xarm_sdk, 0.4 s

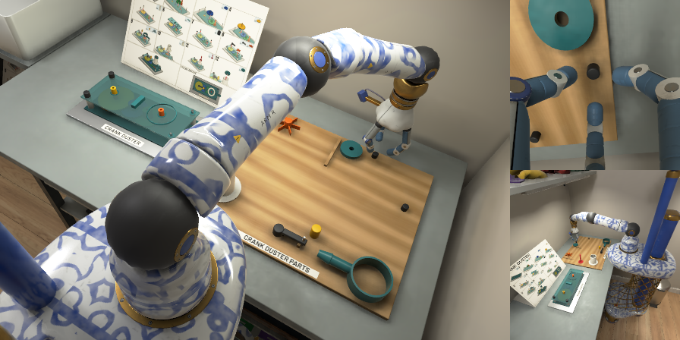R 656 -214 58, 0 0 -100, 78 -62 0, 40, tips 0 -28 147, 24 14 147, -25 14 147. Base. Camera -104 -200 785, 56 24 -79, 48 -87 7
arm.set_servo_cartesian([655.5, -213.5, 58.3, -180.0, 0.3, 51.6])
arm.set_gripper_position(241)
arm.move_thumb(0.0, -28.2, 147.0)
arm.move_index(24.0, 13.9, 146.7)
arm.move_middle(-24.5, 14.3, 146.8)
base.move(0.0, 0.0, 0.0)

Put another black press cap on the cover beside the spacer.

arm.set_servo_cartesian([654.9, -213.4, 51.7, -180.2, 0.3, 51.6])
arm.set_gripper_position(181)
arm.move_thumb(0.0, -22.2, 147.0)
arm.move_index(19.0, 10.9, 146.7)
arm.move_middle(-19.5, 11.3, 146.8)
base.move(0.0, 0.2, 0.0)
